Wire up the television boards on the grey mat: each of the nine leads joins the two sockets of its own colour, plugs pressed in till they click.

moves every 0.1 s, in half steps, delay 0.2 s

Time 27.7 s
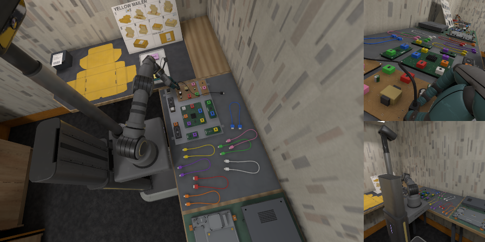C566 R467713404558581506526488404006t516526604i513552606m506538553e440644358

R502486498506506502500t499499501i500503500m500500502
Rt498500501i499501500m500499506
Rt498500501m500498506
Rm499499506
Rm499500504
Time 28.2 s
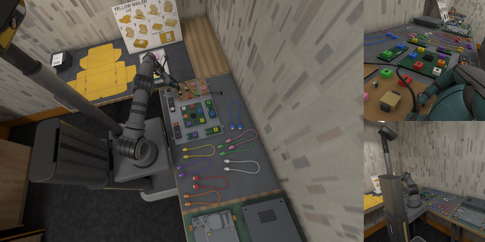C566 R467710405557582507521493402009t514524604i513555605m506537557e442641357

Rt499500500m500500502
Rm500500502
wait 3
R504500496t500504500i501495500
hold
R506502496i501495500
R506502498t500504500i500495500
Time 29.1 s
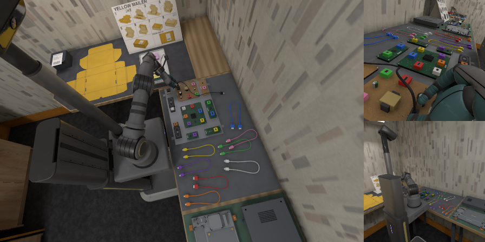C566 R467710405557582507521493402008t513525604i513554605m505536562e442641356

R504506498
R504510498t500501500
R502512498t501509498i502491497m500500499
R500514498t499500500i500498500m500501500
R500516498t499508498i501492497m500500499
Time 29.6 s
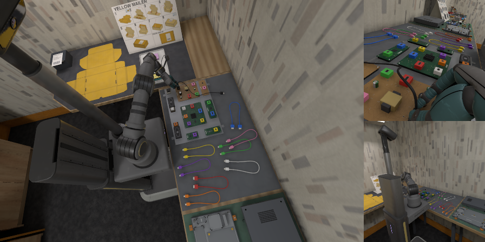C566 R468711404557582507521493402000t513530604i513548605m505536562e442642356

R500520498t500514494i503485493m500500497
R500526500t500516494i503484493
R500528500t500513495i503487494
Rt500512496i503487495m500500497
R502522500t499509497i501489496
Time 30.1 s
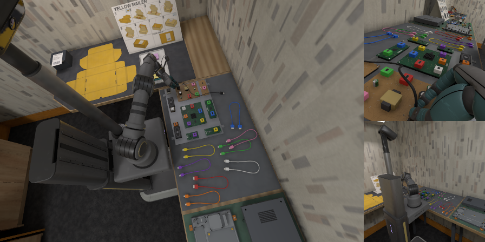C566 R467712404558581507521493402000t515532604i514545605m505537560e442643357

Rt496507498i497490496m500500497
Rt496505498i497491496m500500497
Rt497503499i499493497
Rt498501500i500494498m500501498
R504514498t498499500i500496499m500501500
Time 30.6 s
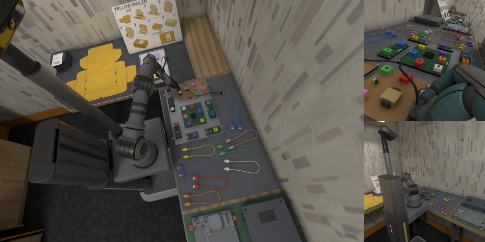C566 R467712405558581507521494402000t516534603i515546606m505537556e441643357

R502500496500500502500t498492501i499505500m500500502
R500492496t497483501i498515500m500500505
R496488496500500500500t497481502i498518500m500500505
R486484496t498483501i498518500
R476478495t499492500i499508500m500500502
R470472495m500499503
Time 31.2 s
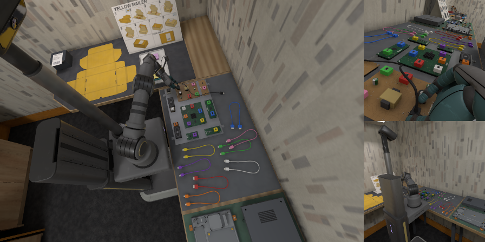C566 R467712404558581507521494402017t513519605i513560605m505537559e442642357

R470464493498496500500
R478458493492492500500i500499500
R490454494486484500500
R504452494478476499500
R518450494474470499500
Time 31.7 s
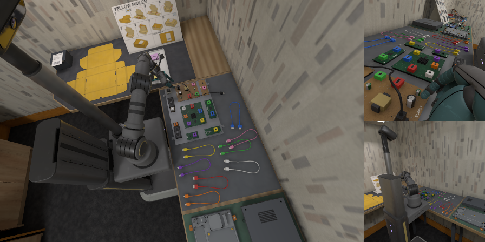C566 R461705404558581507524492403024t513514604i512565605m505536562e440638356

R526450495470466499500
R530450495468464499500
R532454493466462499500
R536460493466460499500
R540468493466460499500
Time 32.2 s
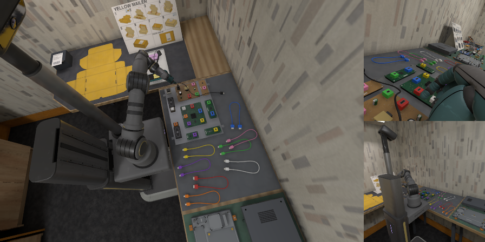C566 R465696403557582504543474414024t512513604i512565605m505536562e439633353

R546478493466460499500
R552486491466462499500
R556492489466462499500
R558496489466460499500
R558498489466460499500
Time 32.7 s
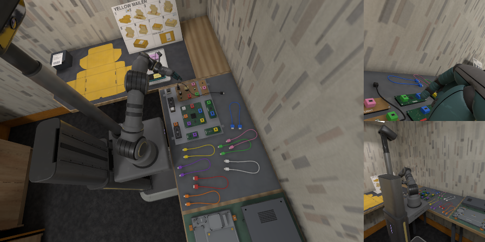C566 R473691401557582500564456437024t512513604i512565605m505536562e441626349

R558500491466460499500
R558500489466462499500
R558500489466460499500
R558500489466460499500
R558500489466460499500
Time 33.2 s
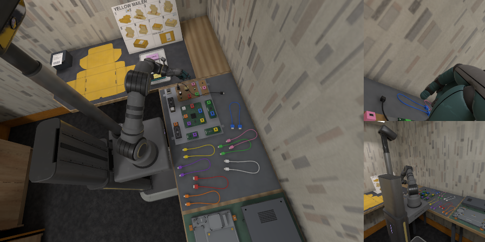C566 R485691400558582496577444468024t512513604i512565605m505536562e445622345

R558500489466462499500
R558500489466462499500
R558498491466460499500
R558498489466460499500
R558500489466460501500
